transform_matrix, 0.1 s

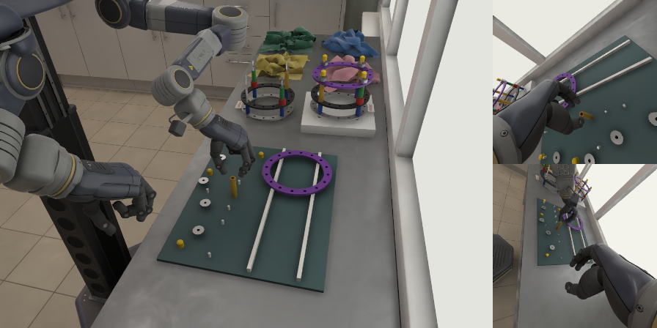R 368 -375 217, 0 0 -100, 57 82 0, 33, tips 14 23 125, 24 71 125, 6 71 126, -10 40 66, -21 39 59. L 456 -78 96, 0 0 -100, -99 -17 0, 27, tips 15 -26 124, 23 -68 125, 6 -68 126, -10 -40 66, -21 -39 59. Base. Camera 675 -721 641, -22 76 -62, 97 24 -4
right matrix: -0.823 0.569 0.004 0.368 0.569 0.823 -0.003 -0.375 -0.005 0.000 -1.000 0.217; gripper: 0.033; thumb: 0.014 0.023 0.125; index: 0.024 0.071 0.125; middle: 0.006 0.071 0.126; ring: -0.010 0.040 0.066; little: -0.021 0.039 0.059
left matrix: 0.166 -0.986 -0.002 0.456 -0.986 -0.166 0.000 -0.078 -0.001 0.002 -1.000 0.096; gripper: 0.027; thumb: 0.015 -0.026 0.124; index: 0.023 -0.068 0.125; middle: 0.006 -0.068 0.126; ring: -0.010 -0.040 0.066; little: -0.021 -0.039 0.059
base: 0.000 0.000 0.000

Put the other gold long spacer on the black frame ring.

right gripper: 0.032; ring: -0.010 0.041 0.065
left matrix: 0.166 -0.986 -0.002 0.454 -0.986 -0.166 0.001 -0.078 -0.001 0.002 -1.000 0.089; thumb: 0.014 -0.026 0.124; index: 0.023 -0.067 0.125; little: -0.022 -0.040 0.059
